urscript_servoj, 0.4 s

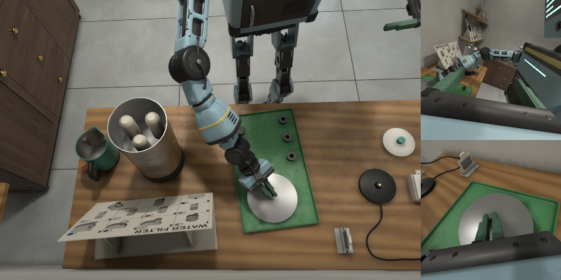R joints 84 20 -125 53 -114 -4 38, 672 -150 39, 66 45 -60, 55 -84 -2, 7. L joints 38 47 -1 123 -48 73 -30, 324 181 469, -7 -99 -9, -99 6 12, 110. Torso joints 512. Base. Camera 869 -331 1148, -37 1 -93, 18 98 -6
servoj([1.4705, 0.3516, -2.1893, 0.9168, -1.9817, -0.0648, 0.6664]) # right
rq_move(238) # right
servoj([0.6672, 0.8190, -0.0142, 2.1488, -0.8424, 1.2662, -0.5248]) # left
rq_move(0) # left
set_torso([0.512])
set_base([0.000, 0.000, 0.0000])

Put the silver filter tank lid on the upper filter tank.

servoj([1.4856, 0.3905, -2.1365, 0.9774, -1.9876, -0.0176, 0.6297]) # right
rq_move(255) # right
servoj([0.6683, 0.8193, -0.0142, 2.1506, -0.8426, 1.2651, -0.5233]) # left
